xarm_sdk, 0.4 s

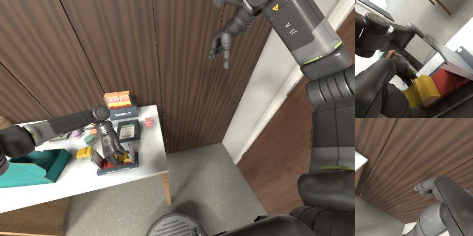R 524 -295 1283, 0 0 -100, 100 0 0, 96, tips 15 -12 123, 21 106 124, 4 106 125, -13 107 122, -28 104 102. L 427 177 905, 0 -27 -96, 100 1 0, 46, tips 15 -16 124, 24 -77 125, 6 -77 126, -10 -42 56, -22 -41 51. Base. Camera 81 -21 1434, 71 -18 -68, -24 -97 0
right.set_servo_cartesian([523.7, -294.6, 1282.5, -180.0, -0.1, 90.0])
right.set_gripper_position(850)
right.move_thumb(15.0, -12.0, 123.1)
right.move_index(21.1, 105.6, 124.2)
right.move_middle(3.9, 106.3, 125.3)
right.move_ring(-12.5, 106.7, 121.6)
right.move_little(-28.1, 104.4, 102.2)
left.set_servo_cartesian([427.1, 176.8, 904.6, -179.9, 15.9, 90.8])
left.set_gripper_position(407)
left.move_thumb(14.8, -15.7, 124.3)
left.move_index(23.6, -76.5, 125.4)
left.move_middle(6.5, -76.9, 125.6)
left.move_ring(-9.8, -42.4, 56.1)
left.move_little(-22.2, -41.5, 50.8)
base.move(0.0, 0.0, 0.0)

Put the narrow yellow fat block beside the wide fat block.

right.set_servo_cartesian([523.6, -294.5, 1282.7, -180.0, -0.1, 90.0])
left.set_servo_cartesian([427.5, 177.3, 943.1, -179.9, 15.9, 90.9])
left.set_gripper_position(498)
left.move_thumb(14.8, -10.7, 124.3)
left.move_index(23.6, -82.5, 125.4)
left.move_middle(6.5, -81.7, 125.6)
left.move_ring(-9.7, -40.8, 63.6)
left.move_little(-21.3, -40.8, 56.0)
base.move(0.0, -0.1, 0.0)
